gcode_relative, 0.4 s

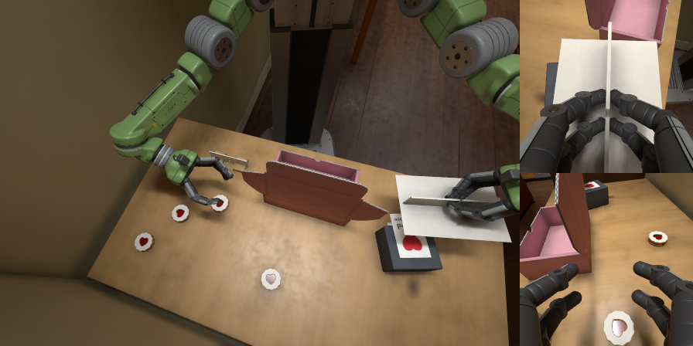R 481 -281 931, 32 79 -53, 92 -40 -5, 60, tips 18 -38 147, 18 38 147, -18 38 147, -18 -38 147. L 551 280 991, -3 -53 -85, -100 7 0, 0, tips 18 8 146, 18 -6 147, -18 -6 147, -18 8 146. Base. Camera 741 -131 1561, -43 -6 -90, -1 100 -6

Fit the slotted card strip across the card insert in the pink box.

T1 G91 G1 X-1.3 Y-1.8 Z0.1 A0.0 B0.0 C0.0 S60.0
T2 G91 G1 X-1.4 Y-2.0 Z1.3 A0.2 B0.0 C0.0 S0.0
M100 (base) -40.9 -29.0 3.8
